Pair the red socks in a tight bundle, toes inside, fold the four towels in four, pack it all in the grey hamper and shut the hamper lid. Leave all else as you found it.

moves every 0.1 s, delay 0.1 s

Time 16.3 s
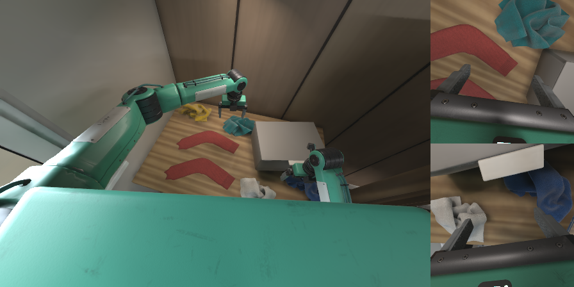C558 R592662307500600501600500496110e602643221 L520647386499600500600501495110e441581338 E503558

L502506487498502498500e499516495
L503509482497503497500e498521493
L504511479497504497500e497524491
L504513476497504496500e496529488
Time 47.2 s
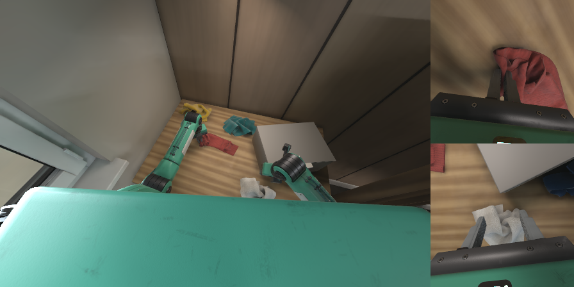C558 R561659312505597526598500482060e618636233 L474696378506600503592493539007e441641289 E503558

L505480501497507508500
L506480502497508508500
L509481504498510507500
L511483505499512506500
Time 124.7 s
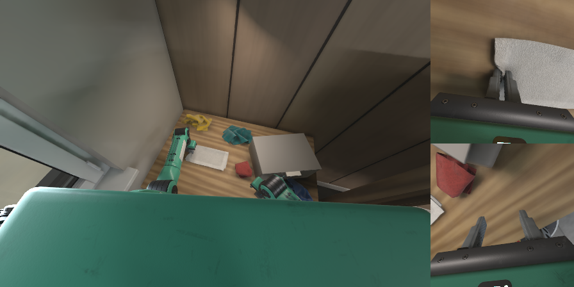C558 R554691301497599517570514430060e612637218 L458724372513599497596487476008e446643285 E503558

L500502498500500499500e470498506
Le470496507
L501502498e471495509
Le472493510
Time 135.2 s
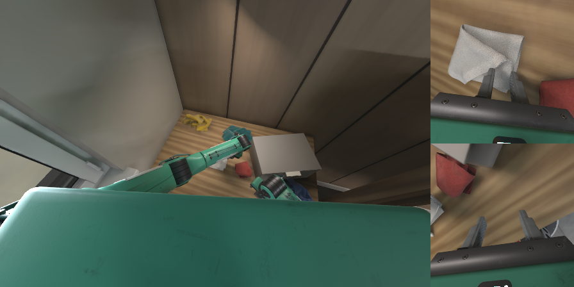C558 R553691300497599517570514430060e611637217 L514708357465593509590536474032e461629301 E503558

L469473488494509488504
L467478487494509488500
L467486486494509489503
L468493487495510492500e453503492
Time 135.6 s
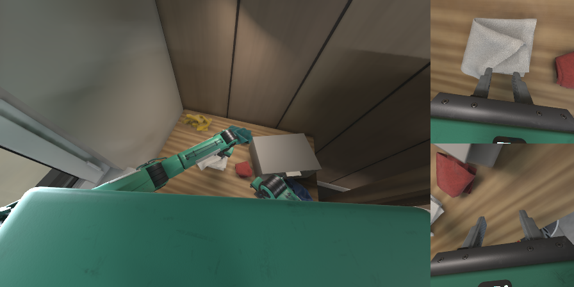C558 R554691300497599517570514430060e612637217 L503699353483598505590518460039e438635299 E503558

L469498486497511494500e458500493
L470501486498512496500
L469502485498512496505
L468504485498512496500
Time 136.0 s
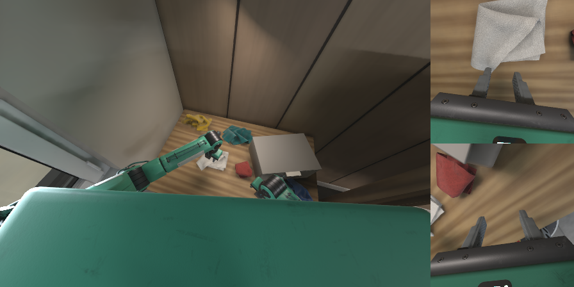C558 R554691300497599517570514430060e612637217 L490698347491600502583509445044e420636295 E503558

L467506484498512495500
L466510483498512495500
L467511484498511496500
L479507489
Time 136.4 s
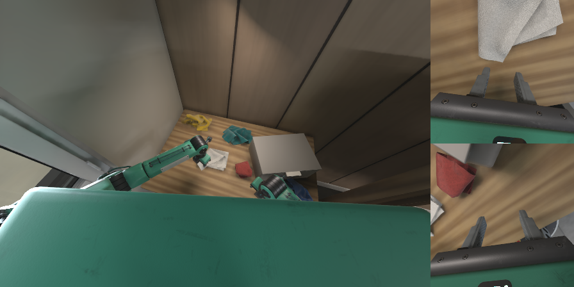C558 R554691301497599517570514430060e612637217 L477701341498600501573502432044e404635288 E503558

L493502496500502499503
hold
hold
L500499499
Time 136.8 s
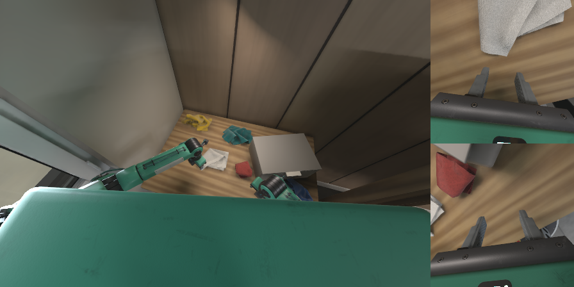C558 R554691301497599517570514430060e612637217 L474703339500600500570500429047e398634286 E503558

hold
hold
hold
hold
Le504504496
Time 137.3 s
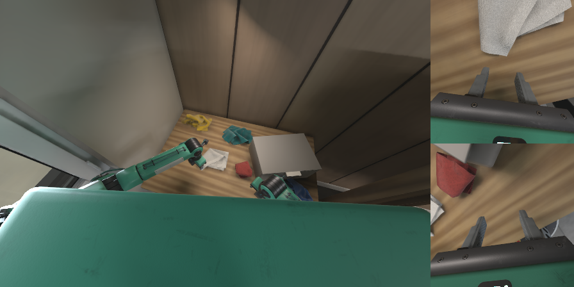C558 R554691301497599517570514430060e612637217 L474703339500600500570500429047e398634286 E503558

Le511513485
Le517519476
Le522521473
Le524519473
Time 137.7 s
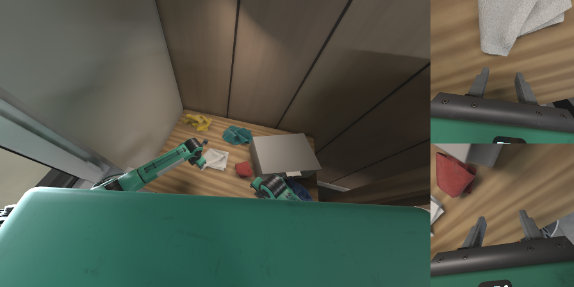C558 R554691300497599517570514430060e612637217 L474703339500600500570500429047e402638280 E503558

L500500500e526518474
Le526515477
hold
L499499499
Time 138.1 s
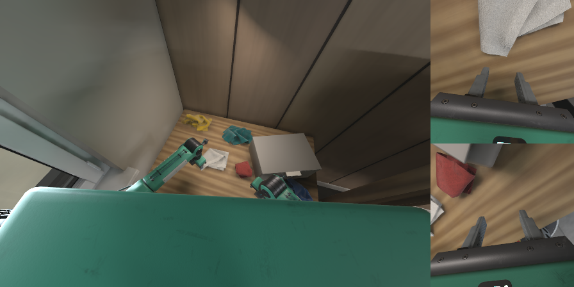C558 R554691301497599517570514430060e612637218 L473703339500600500570500429047e412646269 E503558

hold
hold
hold
L501501499500507500500
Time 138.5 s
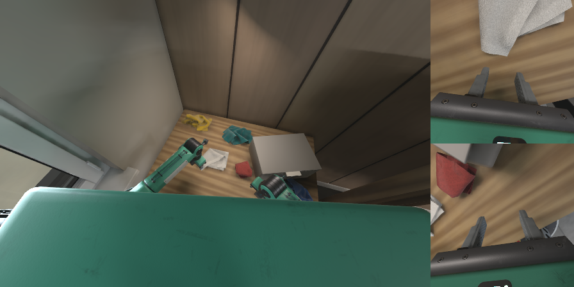C558 R554691301497599517570514430060e612637218 L473703339500600500571500429047e413646268 E503558

L501502499501514500497
L501504500501517500500
L500506500501517500500
L501508501501517500500
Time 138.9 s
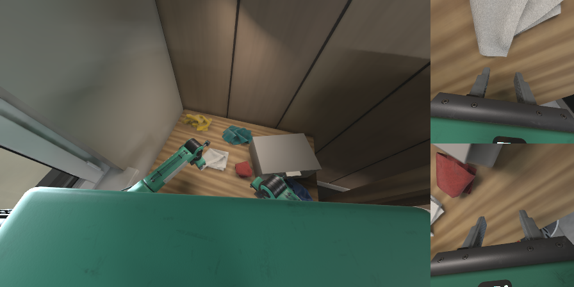C558 R554691301497599517570514430060e612637218 L474704339500600501559501419044e411645270 E503558

L502509501502517500500
L502510500501517500500
L502511500501517501500
L502511502502517501497
